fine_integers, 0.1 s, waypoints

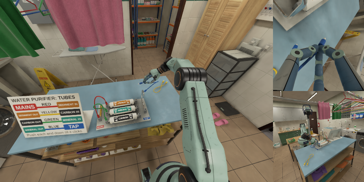R 648 -4 162, 9 72 -68, 85 30 43, 0, tips 0 -7 147, 3 3 147, -8 6 147. Base. Head -12 46. Camera 50 194 687, 68 -14 -72, -20 -98 0
64831,-435,16232,-13302,-22598,-10387,0,0,-689,14725,320,319,14691,-814,631,14706,0,0,0,-2014,7998

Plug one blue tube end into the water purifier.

64874,-492,16232,-13303,-22599,-10385,1229,0,1023,13689,-1574,-924,13122,1220,-707,13279,44,-52,0,-1966,7997
